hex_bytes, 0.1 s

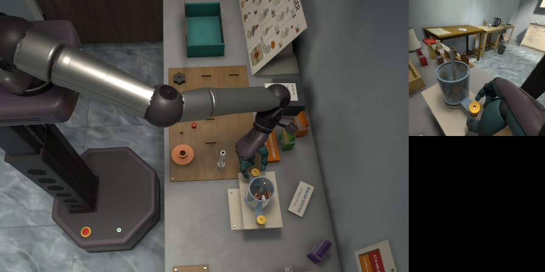R 169 1014 374, 23 87 -44, -88 -1 -48, 24, tips 15 20 124, 15 74 125, 6 43 71, -10 41 61, -22 40 56. Base. Camera 1163, 1 90 44, 100 -1 0

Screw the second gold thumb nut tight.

79679B7C1800800800C068008008008008008008008008008008008007FE7FD80E800800800
